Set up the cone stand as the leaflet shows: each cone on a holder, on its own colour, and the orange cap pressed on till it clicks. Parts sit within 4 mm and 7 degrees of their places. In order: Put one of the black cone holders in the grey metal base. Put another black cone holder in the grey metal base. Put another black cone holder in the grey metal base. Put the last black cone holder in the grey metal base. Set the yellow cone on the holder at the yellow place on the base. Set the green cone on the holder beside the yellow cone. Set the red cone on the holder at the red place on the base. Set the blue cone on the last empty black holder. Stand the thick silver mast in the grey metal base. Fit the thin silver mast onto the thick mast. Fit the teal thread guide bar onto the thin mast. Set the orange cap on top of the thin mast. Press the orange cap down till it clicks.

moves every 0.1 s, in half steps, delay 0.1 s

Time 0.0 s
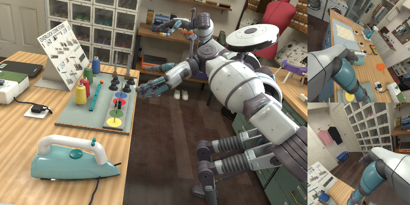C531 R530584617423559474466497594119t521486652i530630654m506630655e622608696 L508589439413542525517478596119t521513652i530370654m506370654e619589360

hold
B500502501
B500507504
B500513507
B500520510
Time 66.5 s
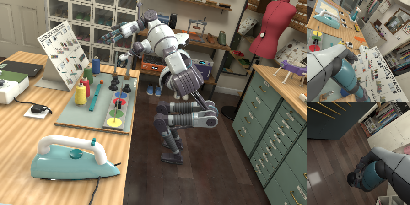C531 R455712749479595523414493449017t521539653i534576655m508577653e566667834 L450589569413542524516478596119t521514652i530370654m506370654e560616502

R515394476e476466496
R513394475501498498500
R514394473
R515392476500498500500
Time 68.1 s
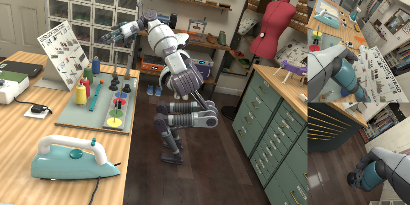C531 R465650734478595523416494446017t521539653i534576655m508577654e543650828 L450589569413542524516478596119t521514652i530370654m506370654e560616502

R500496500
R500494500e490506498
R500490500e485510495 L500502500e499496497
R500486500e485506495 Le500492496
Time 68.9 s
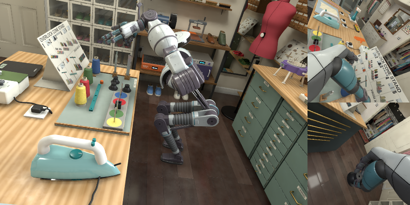C531 R465645734478595523416494446017t521539653i534576655m508577654e539651826 L451589569413542524516478596119t521514652i530370654m506370654e560614501

R501466498e494480493 L500502500e501482492
R501462498e494476493 L500502500e502480490
R500460500e496474494 Le502480490
R500458500e499472493 Le502478490
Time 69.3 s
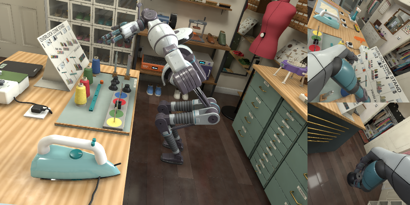C531 R465637734478595523416494446017t521539653i534576655m508577654e538646825 L450590569413542524516478596119t521514652i530370654m506370654e560610499

R500458500e501468494 Le504476491
R500456500e501466494 Le504476491
R500454500e499468493 Le501476492
R500452500499500502500e499466493 Le501474492
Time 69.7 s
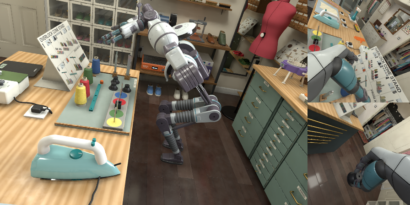C531 R465628734478595523416494446017t521539653i534576655m508577654e537639823 L450590569413542524516478596119t521514652i530370654m506370654e561606497

R500454500e501466494 Le503476493
R500456500e497468492 Le503478493
R500454500e495466491 Le503478493
R500458500e497466492 Le501478494
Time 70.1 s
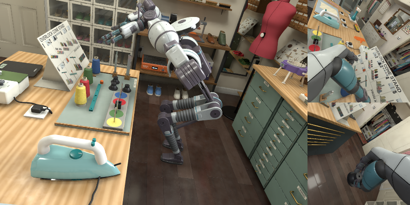C531 R465618734478595523416493446017t521539653i534576655m508577654e537632822 L450590569413542524516478596119t521514652i530370654m506370654e562601495

R500460500e499468493 Le501478494
R498462499e499468493 L502500501e502476495
R498462499e499468493 Le502478495
R500464500e499470493 Le501480494
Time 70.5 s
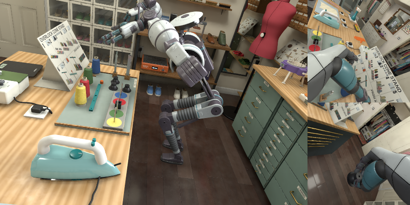C531 R465609734478595523416493446017t521539653i534576655m508577654e537626820 L450590569413542524516478596119t521514652i530370654m506370654e562596494

R500466500e502470495 L500500500e501478494
R500470500e506470496 Le502476495
R500474500e502476495 Le502480496
R500478500e496482494 Le501486498
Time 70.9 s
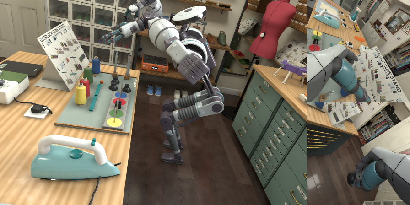C531 R465602734478595523416493446017t521539653i534576655m508577654e537619819 L450590569413542524516478596119t521514652i530370654m506370654e562591492

R498480499e494488493 L500498500e501490498
R498484499e492492492 Le501490498
R499486502500500500500
R500492500
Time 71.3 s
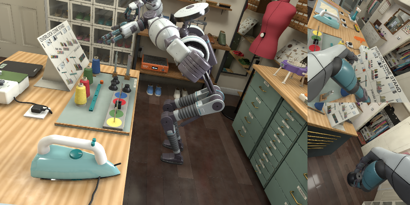C531 R465598734478595523416493446017t521539653i534576655m508577654e537617818 L450589569413542524516478596119t521514652i530370654m506370654e563589492

R500496500501500498500e490504493
hold
hold
hold
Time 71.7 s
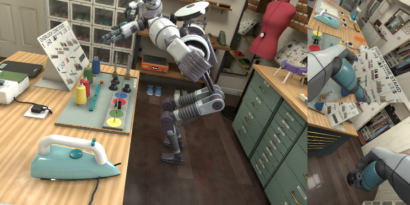C531 R465597734478595523416494446017t521539653i534576655m508577654e535617817 L450590569413542524516478596119t521514652i530370654m506370654e563588492

hold
hold
B499502500
B498504500
B498506501
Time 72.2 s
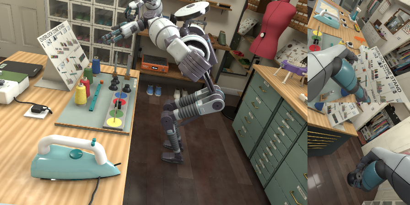C531 R465597734478595523416494446017t521539653i534576655m508577654e535617816 L450590569413542524516478596119t521514652i530370654m506370654e563588492

B497508501
B496510501
B495513501
B494515502
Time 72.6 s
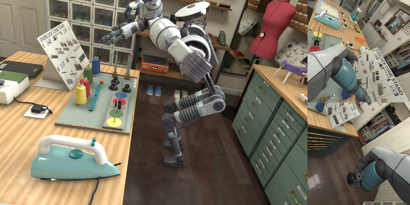C531 R465597730478595523416494446017t521539653i534576655m508577654e536617813 L451590565413542524516478596119t521514652i530370654m506370654e564588488

B493517502
B493518503
B492520503
B491523503
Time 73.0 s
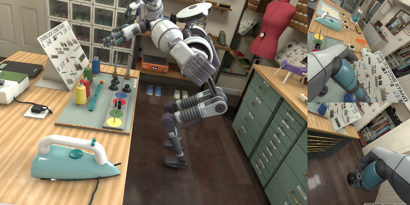C531 R467597722478595523417494445017t521539653i534576655m508577654e537617805 L454590557412542523515478596119t521514652i530370654m506370654e567588481

B490525503
Rt505516495i498488496m500494497 B490526503
B489528503
B488530503
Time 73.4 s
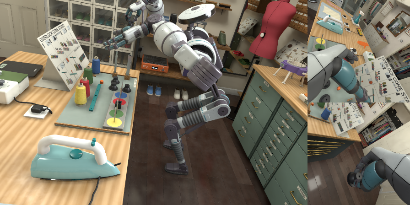C531 R469597710478595523417494444017t521539653i534576655m508577654e538617794 L458590544412542522514478597119t521514652i530370654m506370654e571588470

B488531504
B487532504
B487534504
R500500500 B486535504
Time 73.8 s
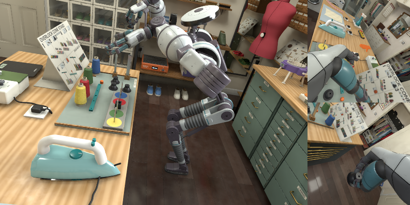C531 R472597695478595522418494443017t522539653i534576655m508576653e540617780 L462590529412542521513478597119t521514652i530370654m506370654e577588456

B486536505
Rt502517495m500496498 B485537505
B485538504
B484539504
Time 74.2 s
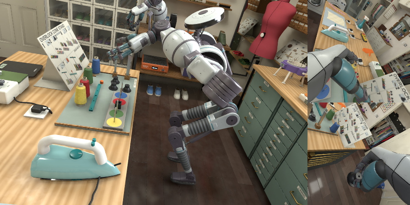C531 R475597678477595522419494442017t522539653i534576655m508576653e543617763 L468590511412542520512478597119t521514652i530370654m506370654e583588439

B484540505
B484541505
B484541505
B484541505
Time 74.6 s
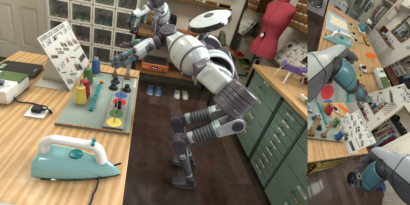C531 R480597658477595522419494441017t521539653i534576655m508577653e546617744 L475589492411542519510478597119t521514652i530370654m506370654e591588421

B484542505
B483542505
B483542505
B483541505
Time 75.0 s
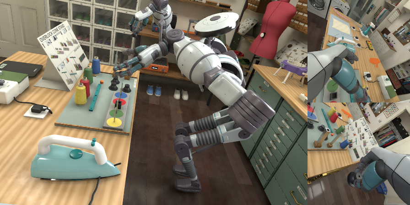C531 R485597638477595521420494440017t521539653i534576655m508577653e549617725 L482590472411542518509478597119t521514652i530370654m506370654e599588403

B484541505
B484541505
B484541505
B484540505
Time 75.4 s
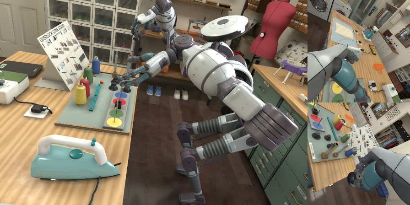C531 R490597618477595521421494439017t521539653i534576655m508577653e553617706 L489589452411542516508478597119t521514652i530370654m506370654e608588384

B484539505
B485539505
B485538504
B486537504
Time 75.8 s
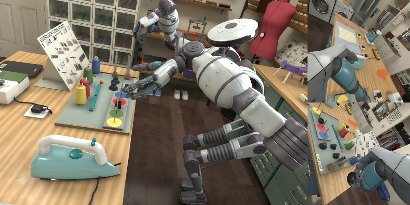C531 R495597598476595521422494438017t521539653i534576655m508577653e557617687 L497589432411542515506478597119t521514652i530370654m506370654e616589367

L500500500 B486535504
B486534504
B487533504
B488532504
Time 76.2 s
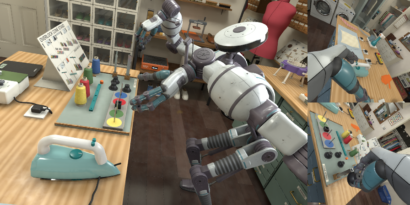C531 R500597581476595521423494437017t521539653i534576655m508577653e561617671 L504590415411542514505478597119t521514652i530370654m506370654e624589351

B488530504
B488529504
B489527503
B490525503
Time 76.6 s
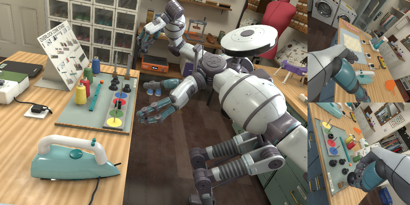C531 R504597566476595520423494436017t521539653i534576655m508577653e564617657 L510590400410542513504478598119t521514652i530370654m506370654e631589338

B491523503
B492521503
B493519502
B493517502
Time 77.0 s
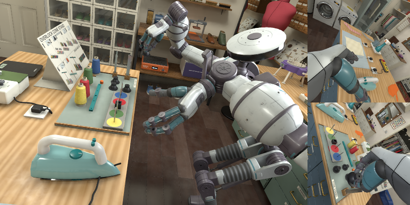C531 R507597555476595520424494435017t521539653i534576655m508577653e566617646 L515589389410542512503478598119t521514652i530370654m506370654e636589327

B494516502
Rt505517495m500496499 B495514502
B496511501
B496509501
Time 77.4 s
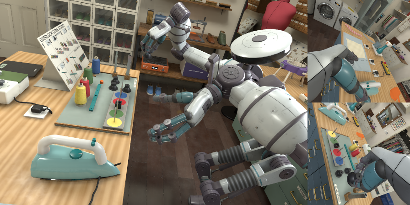C531 R510597547475595520424494435017t521539653i534576655m508577653e568617639 L518589381410542512503478598119t521514652i530370654m506370654e640588321

B497507501
B498504500
B499502500
hold
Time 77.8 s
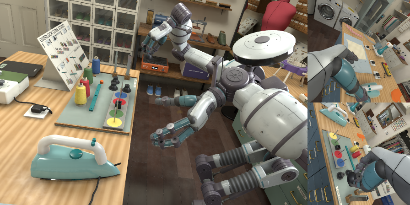C531 R511597544475595520424494435017t522539653i534576655m508577654e569617635 L520589378410542512502478598119t521514652i530370654m506370654e641589317

hold
hold
hold
R493504482
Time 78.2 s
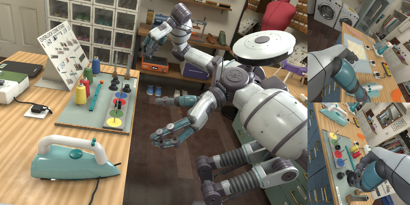C531 R511597544475595520425494435017t522539653i534576655m508577654e569617635 L520589378410542512502478598119t521514652i530370654m506370654e641588317

R485508460498500499500
R476514437
R468518420499500497500
R466520408499500497500
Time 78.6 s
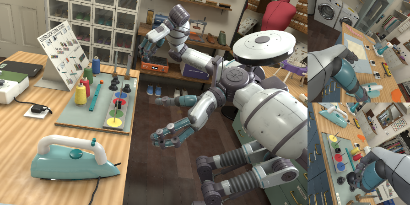C531 R507599534476595519424494435017t522539653i534576655m508577654e563617630 L520589378410542511502478598119t521514652i530370654m506370654e641588317

R465522406496500498500
R465522406496500498500t503516496i498487496
R465520406
R464520405498500499500e450502431
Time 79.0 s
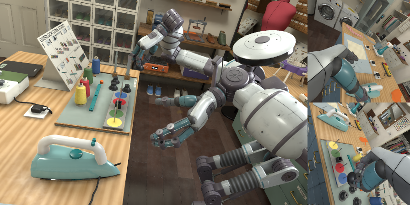C531 R499604515479596517424495435017t521539653i534576655m508577654e549619615 L520589378410543511502478598119t521514652i530370654m506370654e641588317

R464522405496500498500e455500429
R464522405
R465520406496498500500
R465520408496498500500
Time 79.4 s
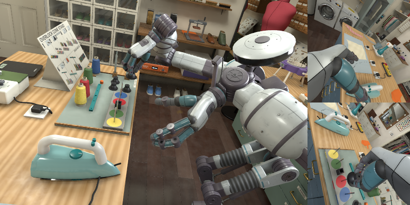C531 R492608494480597516424495435017t521539653i534576655m508577654e539618599 L520589378410543511502478598119t521514652i530370654m506370654e641588317

R465522408496500498500
R464522409496500498500
R468526415e478504437
R478536442497500501500
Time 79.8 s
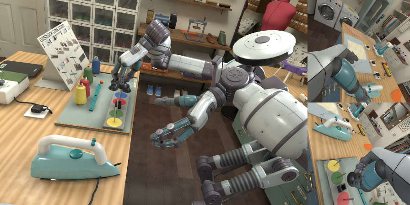C531 R484613475482597514424495435017t521539653i534576655m508577654e531620583 L520589378410543511502478598119t521514652i530370654m506370654e641588317

R489546471
R494542493
R498530499
R499514502
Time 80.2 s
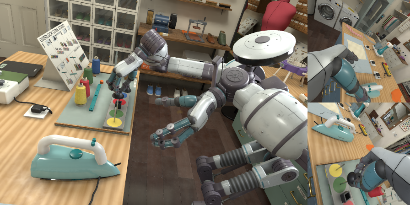C531 R481621469482597513424495435017t521539653i534576655m508577654e530623577 L520589378410542512502478598119t521514652i530370654m506370654e641588317

hold
hold
hold
hold
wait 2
